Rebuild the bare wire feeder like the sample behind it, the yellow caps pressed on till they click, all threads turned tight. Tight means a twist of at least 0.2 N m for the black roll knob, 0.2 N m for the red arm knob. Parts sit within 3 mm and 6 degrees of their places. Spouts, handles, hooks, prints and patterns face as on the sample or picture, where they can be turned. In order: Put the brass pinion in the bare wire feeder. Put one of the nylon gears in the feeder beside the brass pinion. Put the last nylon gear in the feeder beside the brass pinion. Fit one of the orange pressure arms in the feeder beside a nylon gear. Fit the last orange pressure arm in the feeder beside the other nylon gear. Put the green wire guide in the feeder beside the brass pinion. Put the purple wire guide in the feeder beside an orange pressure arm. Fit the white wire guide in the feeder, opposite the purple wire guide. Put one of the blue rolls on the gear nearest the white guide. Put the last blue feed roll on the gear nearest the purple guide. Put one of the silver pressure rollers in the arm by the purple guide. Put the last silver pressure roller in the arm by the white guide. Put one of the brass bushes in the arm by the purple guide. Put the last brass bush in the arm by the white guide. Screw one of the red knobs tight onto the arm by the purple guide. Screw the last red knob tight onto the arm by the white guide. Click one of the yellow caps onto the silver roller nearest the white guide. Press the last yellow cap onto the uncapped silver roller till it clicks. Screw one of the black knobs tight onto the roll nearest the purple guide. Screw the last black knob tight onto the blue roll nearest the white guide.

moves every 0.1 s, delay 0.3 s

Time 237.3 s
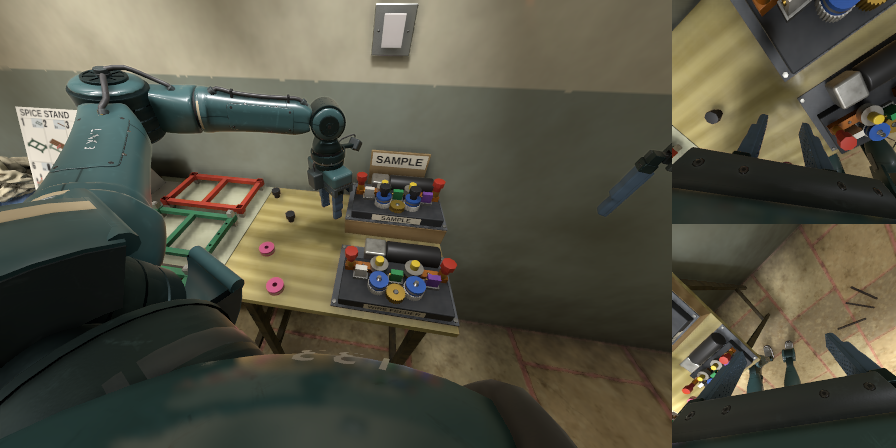C543 R616557308500600499582499442110e619520236 L496590359503600502556500417044e423526336

L462518526500490501500
L465521524500491501500
L475522517500493501500
L484522511500496500500
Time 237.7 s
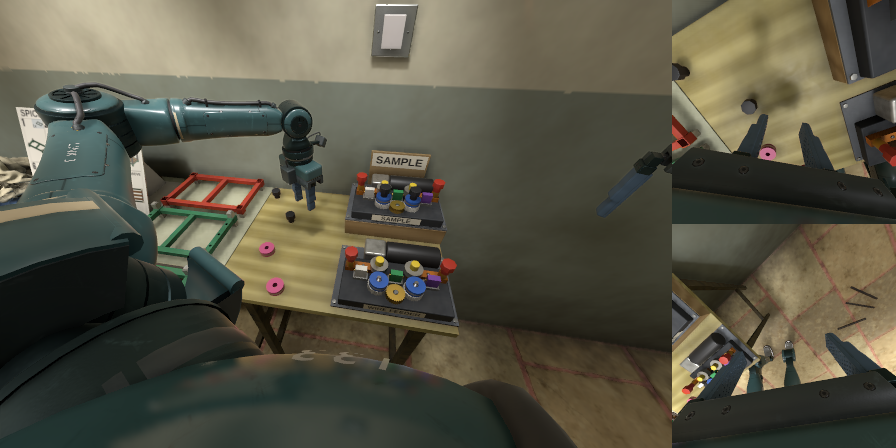C543 R616558308500600499582499442110e619520236 L479595371501600501570500428044e414531332

L493518505
L497514502e502499501
L500509500
L501505500
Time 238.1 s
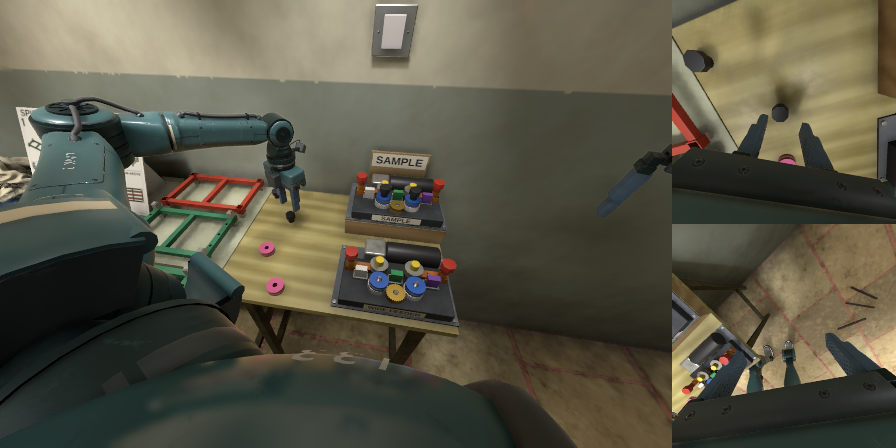C543 R616558308500600499582499442110e619520236 L468604379501600501577500436044e412534330

hold
L500501500
hold
hold
